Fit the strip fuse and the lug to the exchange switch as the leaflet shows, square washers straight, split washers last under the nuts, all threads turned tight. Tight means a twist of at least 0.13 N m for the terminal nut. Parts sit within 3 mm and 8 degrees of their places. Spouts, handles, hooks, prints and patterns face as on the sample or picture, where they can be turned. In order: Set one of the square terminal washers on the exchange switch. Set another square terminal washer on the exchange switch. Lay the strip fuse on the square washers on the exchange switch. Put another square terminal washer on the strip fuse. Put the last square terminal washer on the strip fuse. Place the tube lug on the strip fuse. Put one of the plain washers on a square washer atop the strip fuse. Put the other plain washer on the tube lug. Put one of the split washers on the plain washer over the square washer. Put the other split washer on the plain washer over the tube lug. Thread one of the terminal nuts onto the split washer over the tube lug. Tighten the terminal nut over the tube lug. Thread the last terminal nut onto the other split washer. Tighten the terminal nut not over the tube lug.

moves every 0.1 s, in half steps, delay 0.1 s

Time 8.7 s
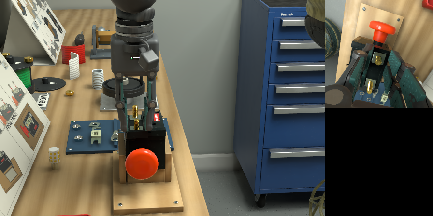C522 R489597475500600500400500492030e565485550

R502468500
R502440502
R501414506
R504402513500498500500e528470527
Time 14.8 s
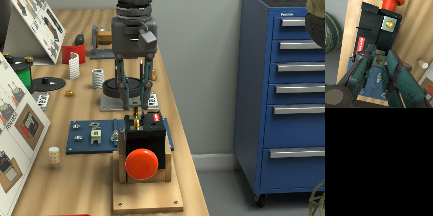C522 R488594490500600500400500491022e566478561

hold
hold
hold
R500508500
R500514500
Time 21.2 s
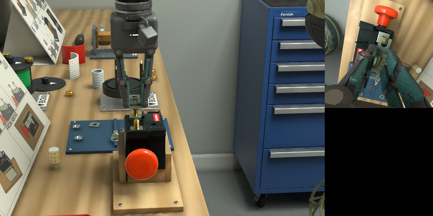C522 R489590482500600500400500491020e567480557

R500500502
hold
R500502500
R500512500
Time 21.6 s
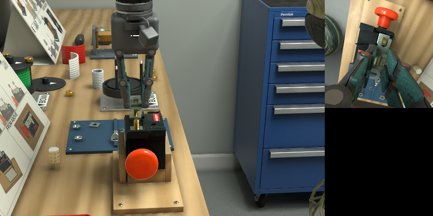C522 R489590482500600500400500491020e567480557

R500524500
R500526500
R500520500
R502508500
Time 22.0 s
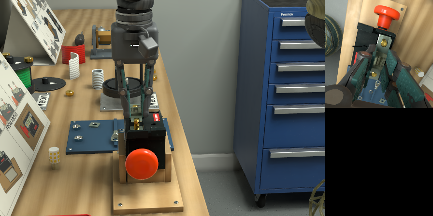C522 R489594482500600500400500491020e566481556

hold
R500498500
hold
R500500500
R500508500
R500514500
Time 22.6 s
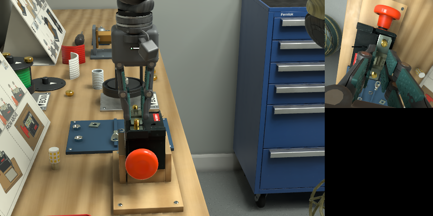C522 R489595482500600500400500491020e566481555

R500512500
hold
hold
hold
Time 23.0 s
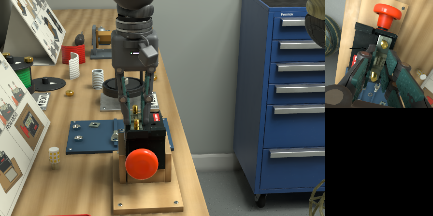C522 R489597482500600500400500491020e565482555

R502500500500500500510
hold
hold
hold
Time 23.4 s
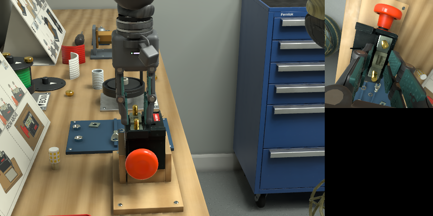C522 R489597482500600500400500491030e565482555

R500486500
R500466500
R504456523
R510464561
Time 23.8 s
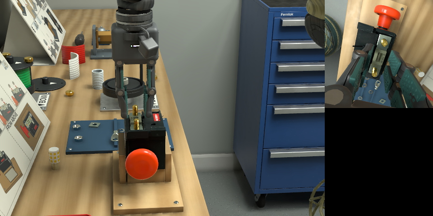C522 R489594482500600500400500491030e566481556

R515486590
R519510603500498500500
R519528601e515472553
R518538598502498500500
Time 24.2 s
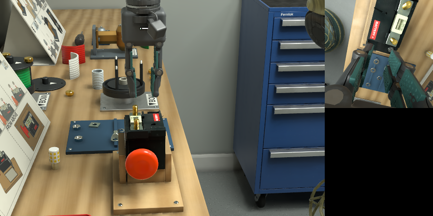C522 R492592502500600499401500490030e570473569

R518548594502498500500
R517556590
R513562581502498498500
R511568565
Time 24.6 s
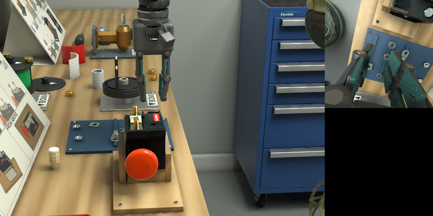C522 R496601520500600499401499489030e570469579

R509564544
R504552525
R502534511
R502514502
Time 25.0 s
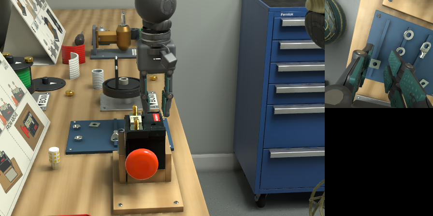C522 R497616531500600500401500488030e565471581

hold
hold
hold
R500506514
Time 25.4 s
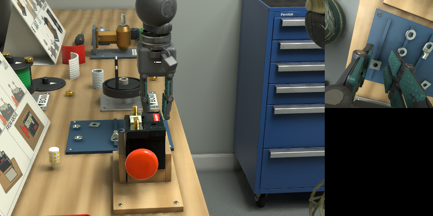C522 R498617531500600500401500488030e564472580

R497514530500498500500
R496524534
R496532526
R500532514
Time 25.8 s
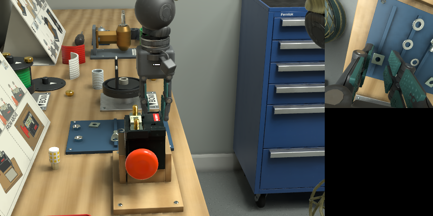C522 R497620536500600500401500487030e562472583

R499524504e490508486
R500514500
hold
hold
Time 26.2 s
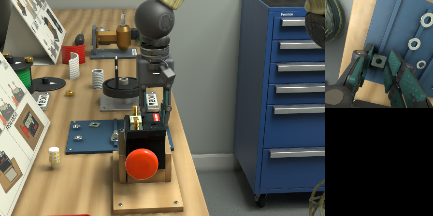C522 R497625538500600500401500487030e559474581

hold
R500498500500500500470
hold
hold
hold
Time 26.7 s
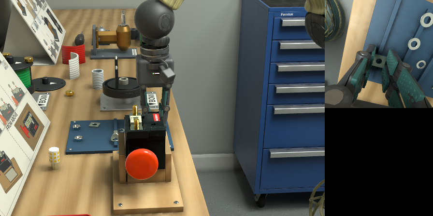C522 R497625538500600500401500487022e559474581

hold
hold
R502480498
R501456496
R500432486
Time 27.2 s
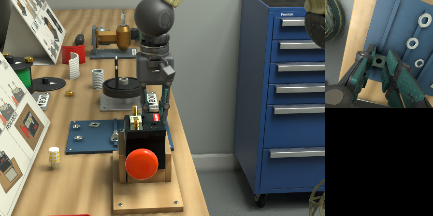C522 R497622538500600500401500487022e560473582

R497418471
R496420451500502500500
R495426434
R491434423
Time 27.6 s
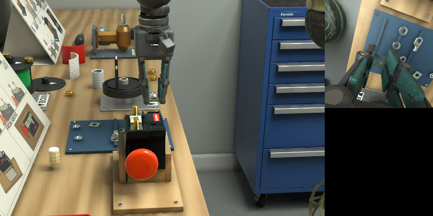C522 R496608532500600500401500488022e568469584

R490444417e517506462
R490454413498502500500
R491460407
R490466405500502500500
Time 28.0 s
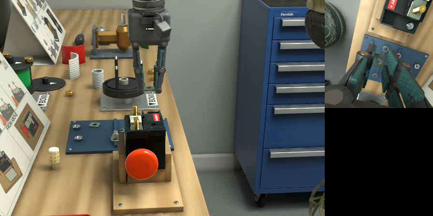C522 R494595514500600500401500489022e572470576

R488474403
R488480401
R490486403498502500500
R491496411
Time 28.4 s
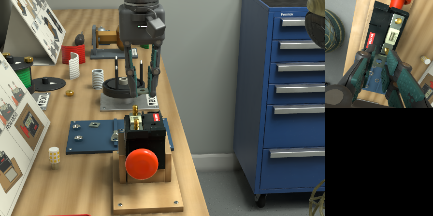C522 R491588490500600501401500490022e570475564

R491504421e491532446
R493516446e493526458
R497520469
R498512488
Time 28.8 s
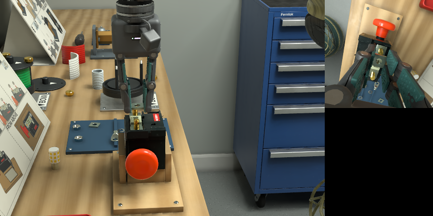C522 R490590475500600501400500491022e568482553

R500504498
hold
hold
R500512500
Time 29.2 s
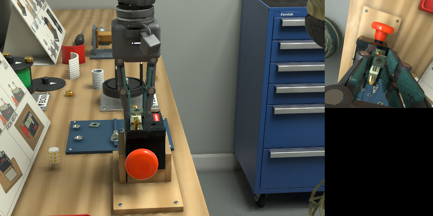C522 R490591474500600500400500491022e567483551

R500522502
R500524500
R500516500
R500508500
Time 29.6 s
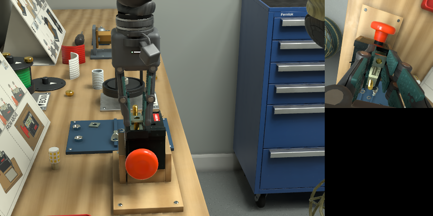C522 R489595474500600500400500491022e566484551

hold
hold
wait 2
R500506500
R500510500
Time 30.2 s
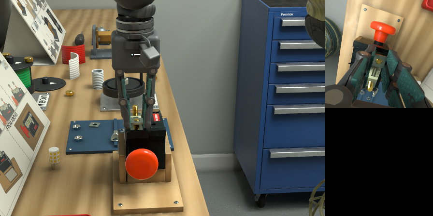C522 R489596474500600500400500491022e566484550

R500508500
hold
R502500500
hold
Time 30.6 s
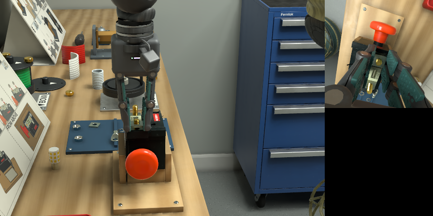C522 R489597474500600500400500491022e565485550

R500500500500500500510
R500500500500500500508
hold
hold
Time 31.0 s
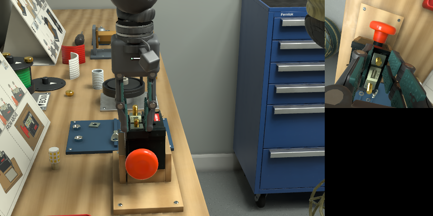C522 R489597474500600500400500491030e565485550

R502496500
R502478500
R499460506500498500500
R490454537500488500500
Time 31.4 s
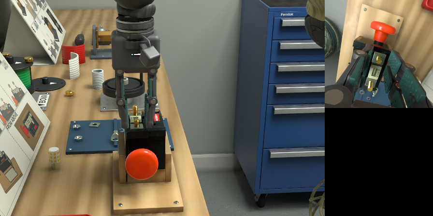C522 R489596474500600500400500491030e566484551

R478462569500476500500
R468478592500464500500
R467494598500456500500
R469508598500450500500e461484587
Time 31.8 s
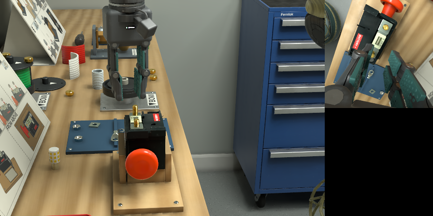C522 R484588490500600500405500470030e563478564

R469514598500446500500
R469520598502444500500
R467528596502444500500
R470536592500444500500
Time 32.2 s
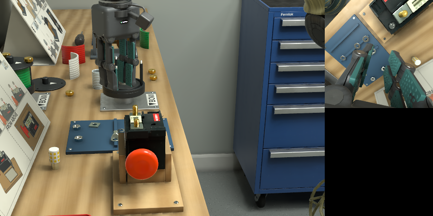C522 R478591509500600500422500438030e553476584

R473544589500444500500
R473554585500446502500
R475562575502452502500
R480570557502458500500
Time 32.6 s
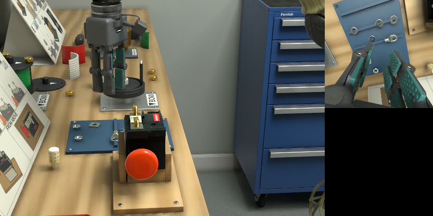C522 R471602531500600499458499409030e542480604

R487572540502464500500
R492560523500476500500
R498542510500486500500
R502520502
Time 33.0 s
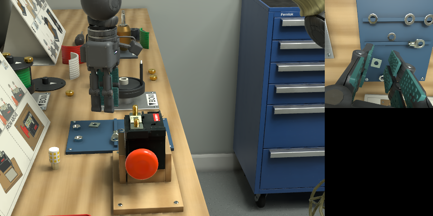C522 R468617539501600500481500402030e532487612

R502506500
hold
R500500500500500500500
R498500500
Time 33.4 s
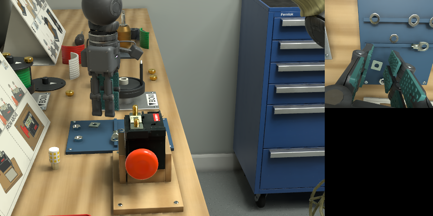C522 R469618539500600500482500402030e531488612

R484506499500498500500
R471516501
R471530501500498500500
R477536502
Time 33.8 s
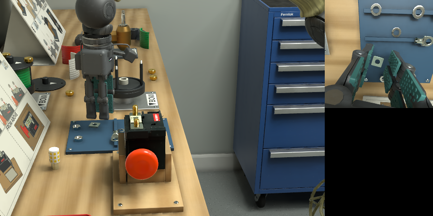C522 R464621540500600500483500401030e529491612

R488530500
R498522500
R502512500
hold
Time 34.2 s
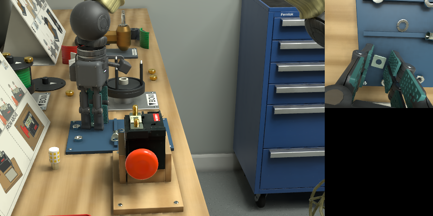C522 R462627540500600500484500401030e525494610

hold
R500504500500500500470
hold
R500504498
hold
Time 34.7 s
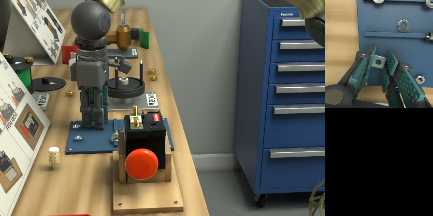C522 R462627540500600500484500401022e525494610

hold
hold
R502482498
R503456492500504500500e522480504
R512430478500518500500e537466486
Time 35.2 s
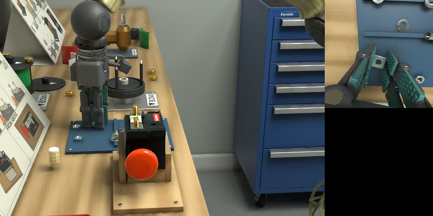C522 R462626540500600500484500401022e525494610

R521418459500534500500e548456468
R528418440500548500500
R532426428500556500500
R535436425500560498500
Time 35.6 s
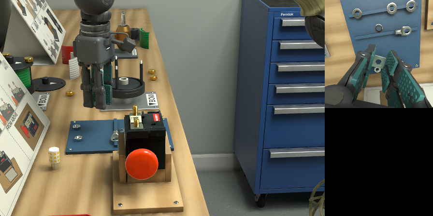C522 R466609531500600500461500408022e535485604

R538440419500564498500
R541446416500564500500
R541452414500564500500
R541456414500562500500
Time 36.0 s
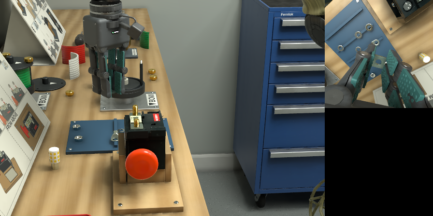C522 R474596514500600500423500436022e549478586

R541462412498558500500e563496413
R541472416498552500500
R535484425500540500500
R525502445500528498500
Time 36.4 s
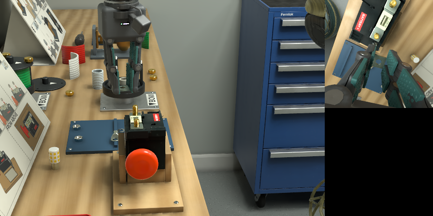C522 R483588495499600500403499476022e563477567

R516514466498518498500
R507512485498508500500
hold
hold
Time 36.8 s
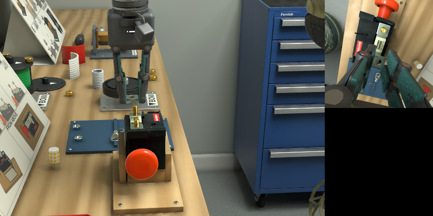C522 R487589486500600500400500491022e567479560

hold
R504510511
R509520520
R508524515
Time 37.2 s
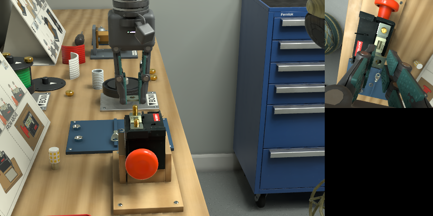C522 R487590487500600500400500491022e567478560

R501524506
R500516500
hold
hold
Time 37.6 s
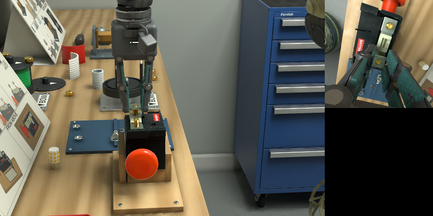C522 R488595489500600500400500491022e566479560

R500500500500502500500
hold
R500500500
hold
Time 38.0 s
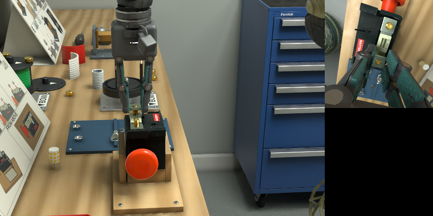C522 R488595489500600500400500492022e566479560

R502504500
R500512500
R500514500
R500510500
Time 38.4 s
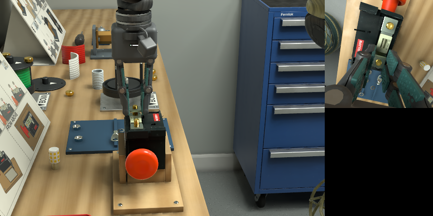C522 R488596489500600500400500492022e566479560

hold
hold
hold
R500500498500500500510
R500500498500500500505
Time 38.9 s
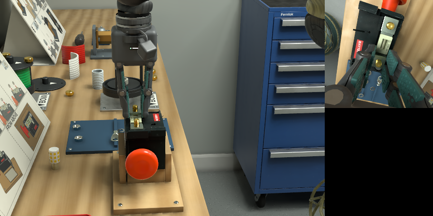C522 R488597489500600500400500492022e565479560

hold
hold
R502488502
R500468502
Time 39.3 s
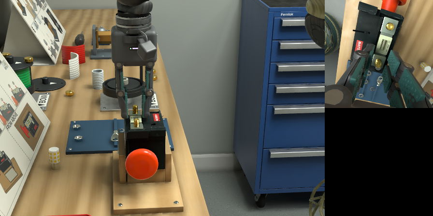C522 R488597489500600500400500492027e565480559

R490454521
R475452551e504480537
R461476575500502500500
R458514582500504500500
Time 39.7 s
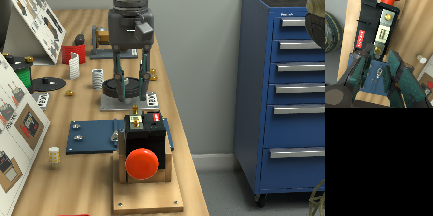C522 R485589494500600500400500492027e566476565

R462552571500504500500
R471580552500504500500
R482592532
R491590517502502500500
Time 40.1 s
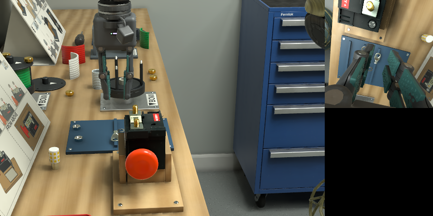C522 R478596509500600499400500494027e559477571

R496578510502502500500
R499558504e484520477
R500534502500502502500
R502512500
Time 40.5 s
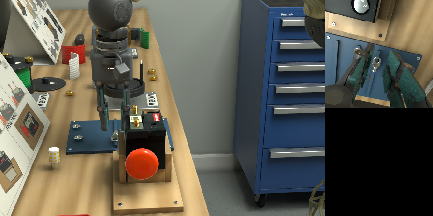C522 R476616512501600500400501496027e552483567

hold
hold
hold
R499518508
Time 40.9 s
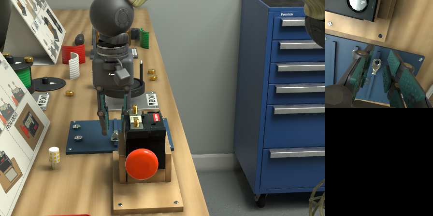C522 R476617513500600500400500496027e552483566

R497536516
R496542511
R497532504
R502518500
